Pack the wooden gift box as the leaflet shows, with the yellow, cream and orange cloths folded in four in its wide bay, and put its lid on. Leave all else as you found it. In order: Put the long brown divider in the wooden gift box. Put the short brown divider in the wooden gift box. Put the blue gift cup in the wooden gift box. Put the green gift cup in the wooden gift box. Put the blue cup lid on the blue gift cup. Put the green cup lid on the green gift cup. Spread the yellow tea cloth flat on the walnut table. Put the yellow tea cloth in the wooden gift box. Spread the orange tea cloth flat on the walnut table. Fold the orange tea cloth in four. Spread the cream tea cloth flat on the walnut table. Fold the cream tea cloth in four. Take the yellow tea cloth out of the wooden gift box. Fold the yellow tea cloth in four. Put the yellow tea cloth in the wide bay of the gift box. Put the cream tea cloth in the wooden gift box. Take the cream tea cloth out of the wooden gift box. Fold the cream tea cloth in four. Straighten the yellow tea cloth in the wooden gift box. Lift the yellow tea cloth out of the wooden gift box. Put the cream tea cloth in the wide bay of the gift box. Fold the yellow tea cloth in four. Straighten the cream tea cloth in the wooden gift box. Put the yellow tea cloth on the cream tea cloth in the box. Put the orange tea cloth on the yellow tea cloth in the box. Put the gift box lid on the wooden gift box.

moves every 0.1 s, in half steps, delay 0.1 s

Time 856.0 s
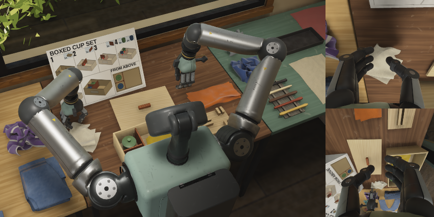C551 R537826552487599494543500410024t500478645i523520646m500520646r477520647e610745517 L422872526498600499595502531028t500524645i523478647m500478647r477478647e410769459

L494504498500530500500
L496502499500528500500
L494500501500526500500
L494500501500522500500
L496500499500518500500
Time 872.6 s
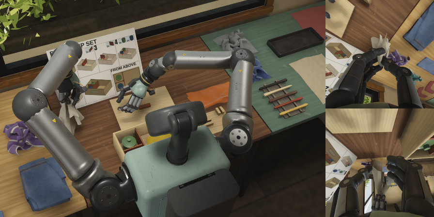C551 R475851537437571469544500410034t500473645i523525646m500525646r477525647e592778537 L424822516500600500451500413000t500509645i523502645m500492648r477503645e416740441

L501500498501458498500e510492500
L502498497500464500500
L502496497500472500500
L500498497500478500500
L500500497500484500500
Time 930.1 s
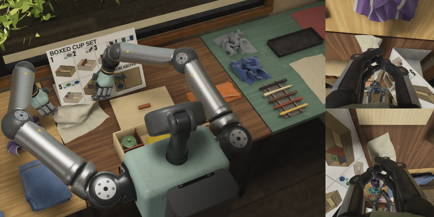C551 R448855552471594483546498411000t500493645i523497645m500508649r477496645e535768524 L399855527530594513455502590000t500502644i523499645m500489649r477499645e399771445

R506512499502494497500 L516510482497492508500
R507514498502492497500 L522510479497492508500
R507514495502492497500 L522512479496492505500
R509514495502494497500 L520512478496494505500
R509514495502494497500 L520514478496494505500
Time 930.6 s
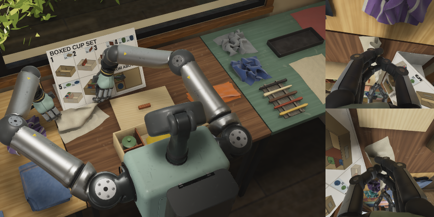C551 R449859552475595483552498414000t500493645i523497645m500508649r477496645e533770523 L403858522524596512449502586000t500501644i523499645m500489649r477499645e396771439

R507516495501494498500 L520514480498494506500
R507516495502494497500 L519514479498494506500
R509516495502492497500 L519516479496494505500
R511516493502492497500 L518518481496494505500
R511520493502494497500 L518520484496494505500
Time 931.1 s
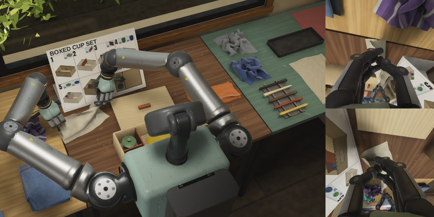C551 R450864551479596483557498418000t500493645i523497645m500508649r477496645e531771522 L408863516518598510444502583000t500501644i523499645m500489649r477499645e394773436

R511522493504494495500 L517520485496494505500
R511522493504494495500 L516522487496494505500
R509522492504494495500e487522497 L516522487496494505500
R509524492504492495500e488524499 L516522487496494505500
R509526492504492495500e487524497 L514524488496496505500
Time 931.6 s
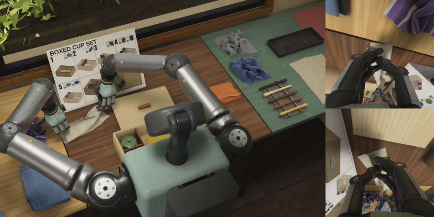C551 R452870549484598485562498421000t500493645i523497645m500508649r477496645e529774521 L411870513513599508440502580000t500501644i523499645m500489649r477499645e394775436

R508524493505494497500e485524496 L509526492496496505500
R507522495502496497500 L507524495498496503500
R505520497502496497500 L507522498498496503500
R504518498502496497500 L504518498498498503500
R502514497504496498500 L504512498498498503500
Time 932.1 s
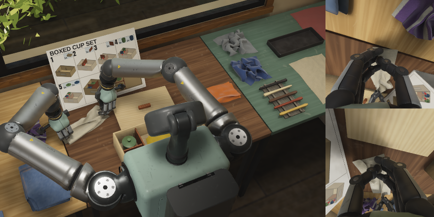C551 R453877548488598487566498425000t500493645i523497645m500508649r477496645e526779520 L413877511510599505437502577000t500501644i523499645m500489649r477499645e394778439

R504510498 L504508498
R505506497501498498500 L504506498
R504502498
L501500498
hold
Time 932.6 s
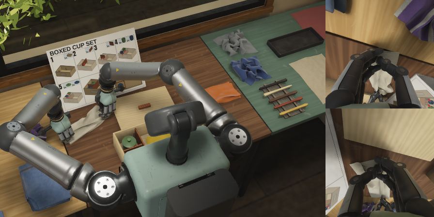C551 R454879548490599488567498426000t500493645i523497645m500508649r477496645e525780520 L413879511509600504436502577000t500501644i523499645m500489649r477499645e395779440

hold
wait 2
R502492497499502502500 L503488500
R504484495496504505500e511504509 L503478500501502498500
R505474494495504506500 L502466497502504497500e501482493
R506468492494506508500 L502458497502504497500
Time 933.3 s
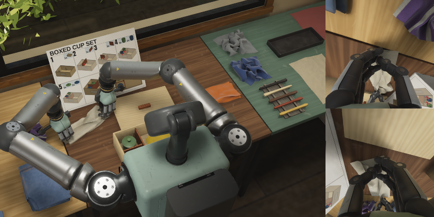C551 R454877547488598486566498425000t500493645i523497645m500508649r477496645e528778522 L413876511510599505437503578000t500501644i523499645m500489649r477499645e394777438

R504460488493506509500 L501446498505504497500
R506456487491508511500 L501438498505506494500
R504450488491508511500 L501434498505508494500
R504450488491510511500 L502432497504508495500
R506454487490510513500 L502434497504506495500
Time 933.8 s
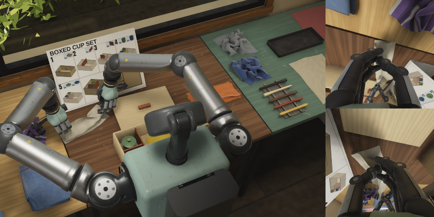C551 R454866545478596481561498421000t500493645i523497645m500508649r477496645e539773527 L413861511515599508441502581000t500501644i523499645m500489649r477499645e393770432

R506456487489508514500 L503434500503506492500
R504462485489506517500 L504436501503508492500
R502466484488506519500 L506434499505508494500
R502468481487506520500 L508434499504506495500e511466493
R502470481485506522500 L508436499502506494500e518454496
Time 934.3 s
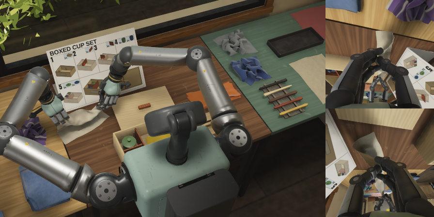C551 R454856540462589474555499416000t500493645i523497645m500508649r477496645e554773533 L414843511521597511447502585000t500501644i523499645m500489649r477499645e394764428

R502472481485504522500 L507434501503508492500e517460498
R501472483487504523500 L509436502502508494500
R500472480487506523500 L507436501504508495500
R502474481487506523500 L510436500505508494500e520462498
R500476480486504524500 L510436500502506494500e524458501
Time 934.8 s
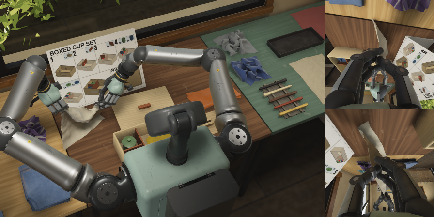C551 R453848535443575466551499414000t500494645i523497645m500508649r477496645e569780538 L415826511528595513453502588000t500502644i523499645m500489649r477499645e398754426

R498478480486504524500 L510436500502506497500e522466507
R492484484486504524500 L512440501502504497500e524468509
R486490482486504524500 L513444503e529462508
R485496480486504524500 L512446504e531464512
R482498481487502526500 L513446503500502500500e529468515
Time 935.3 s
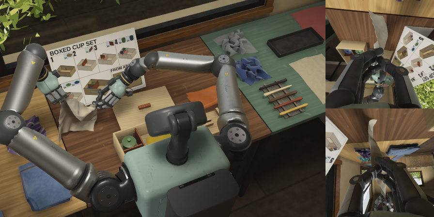C551 R450844530427555460547499412000t500494645i523497645m500508649r477496645e578793540 L418809512531594513456502590000t500502644i523499645m500489649r477499645e405744426

R485500483489502524500 L513452503e530470514
R486498486488502521500 L512458504e533468510
R487500487491502518500 L510466503e527474511
R489498489493502515500 L507472501
R493500489494502511500 L506478499
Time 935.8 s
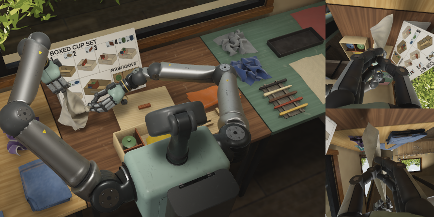C551 R445843526417536457546499411000t500494645i523497645m500508649r477496645e580804539 L420798514531594513457502590000t500502644i523499645m500489649r477499645e412736428

R495500493497500508500 L506486499
R500498497 L504492498
hold
hold
hold
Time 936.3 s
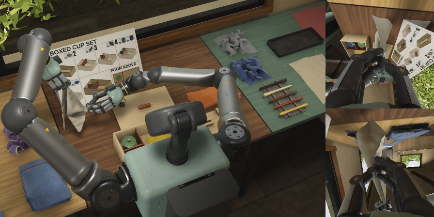C551 R444843525416531456546499411000t500494645i523497645m500508649r477496645e580806539 L421795514531594513457502590000t500502644i523499645m500489649r477499645e413735428

hold
hold
hold
R501498498
hold
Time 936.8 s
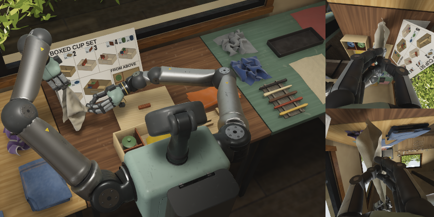C551 R444844525416531456546499411000t500494645i523497645m500508649r477496645e580806539 L421795514531594513457502590000t500502644i523499645m500489649r477499645e413735428

hold
hold
hold
hold
hold
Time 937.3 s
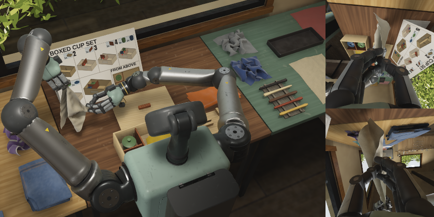C551 R444843525416531456546499411000t500494645i523497645m500508649r477496645e580806539 L421795514531594513457502590000t500502644i523499645m500489649r477499645e413735428

hold
hold
hold
hold
hold
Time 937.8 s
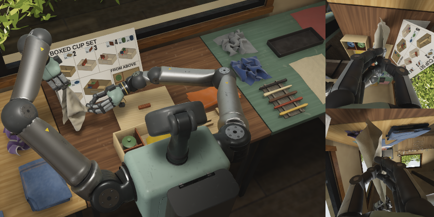C551 R444843525416531456546499411000t500494645i523497645m500508649r477496645e580806539 L421795514531594513457502590000t500502644i523499645m500489649r477499645e413735428

hold
hold
hold
hold
hold
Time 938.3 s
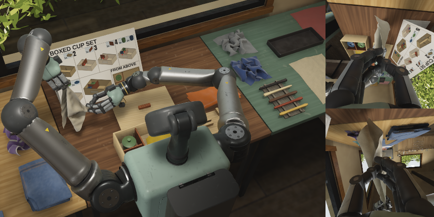C551 R444843525416531456546499411000t500494645i523497645m500508649r477496645e580806539 L421795514531594513457502590000t500502644i523499645m500489649r477499645e413735428

hold
hold
hold
hold
hold
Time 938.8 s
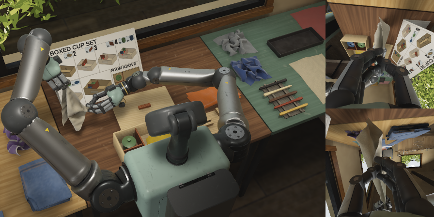C551 R444843525416531456546499411000t500494645i523497645m500508649r477496645e580806539 L421795514531594513457502590000t500502644i523499645m500489649r477499645e413735428

hold
hold
hold
hold
hold
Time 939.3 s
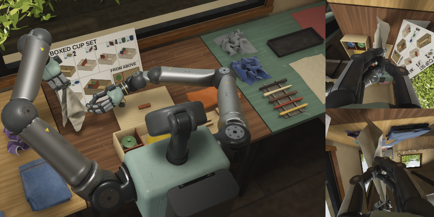C551 R444843525416531456546499411000t500494645i523497645m500508649r477496645e580806539 L421795514531594513457502590000t500502644i523499645m500489649r477499645e413735428

hold
hold
Rt500500499i500508502m500497497r500508502
Rt500482501i500523503m500515499r500523503
Rt500469500i500533502m500522498r500534502
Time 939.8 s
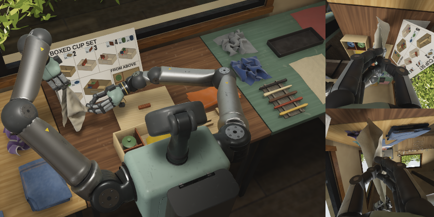C551 R444843525416531456546499411000t500493645i523500646m500510649r477500646e580806539 L421795514531594513457502590000t500502644i523499645m500489649r477499645e413735428

Rt500470500i500534500m500528498r500534500
Rt500478499r500524499
Rt500488499i500513499
hold
hold
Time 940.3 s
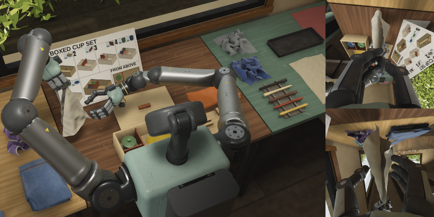C551 R444843525416531456546499411057t500462645i523537647m500537647r477537647e580806539 L421795514531594513457502590000t500502644i523499645m500489649r477499645e413735428

hold
hold
hold
hold
hold
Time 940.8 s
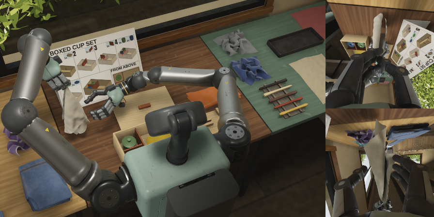C551 R444843525416531456546499411060t500460645i523538647m500538647r477538646e580806539 L421795514531594513457502590000t500502644i523499645m500489649r477499645e413735428

hold
hold
hold
R506498499
R510498503
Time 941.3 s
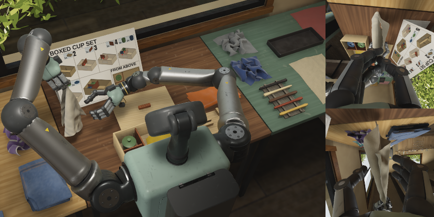C551 R444843525416531456546499411060t500460645i523538647m500538647r477538646e580806539 L421795514531594513457502590000t500502644i523499645m500489649r477499645e413735428

R518498506
R522498507
R525498510
R525498510
R523498510
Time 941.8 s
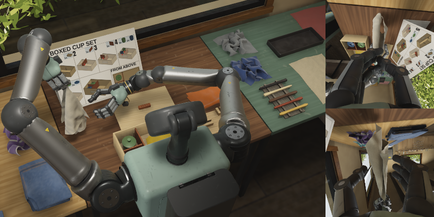C551 R449843528416531456546499411060t500460645i523538647m500538647r477538646e585806539 L421795514531594513457502590000t500502644i523499645m500489649r477499645e413735428

R518498506
R513500506
R510500503
hold
R503498500
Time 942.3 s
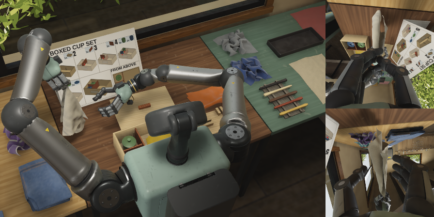C551 R453844529416531456546499411060t500460645i523538647m500538647r477538646e588806538 L421795514531594513457502590000t500502644i523499645m500489649r477499645e413735428

hold
hold
hold
hold
hold
